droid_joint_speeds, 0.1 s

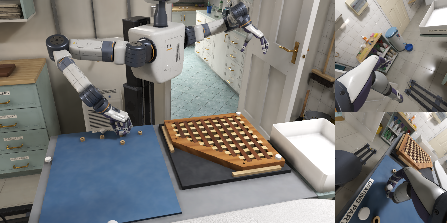R joints 81 144 -108 131 119 -54 -80, 154 -436 32, 0 0 -100, 67 74 0, 14, tips 15 33 124, 24 63 125, 6 62 124, -10 40 64, -21 39 58. L joints 104 71 -73 129 77 -100 70, 451 299 279, 0 0 -100, -96 -30 0, 96, tips 15 12 123, 21 -106 124, 4 -106 125, -13 -107 122, -28 -104 102. Torso joints 677. Base. Camera 921 -1163 700, -51 72 -48, 81 58 1

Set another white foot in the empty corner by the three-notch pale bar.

[0.00, 0.00, 0.00, 0.00, 0.00, 0.00, 0.00, 1.00, 0.000, 0.000, 0.000, -0.001, -0.010, -0.007, -0.009, -0.014, -0.011, 0.000, 0.000, -0.016, 0.000, 0.000, 0.000, 0.00, 0.00, 0.00, 0.00, 0.00, 0.00, 0.00, 0.00, 0.000, 0.000, 0.000, 0.000, 0.000, 0.000, 0.000, 0.000, 0.000, 0.000, 0.000, 0.000, 0.000, 0.000, 0.000, 0.000, 0.000, 0.000, 0.00]
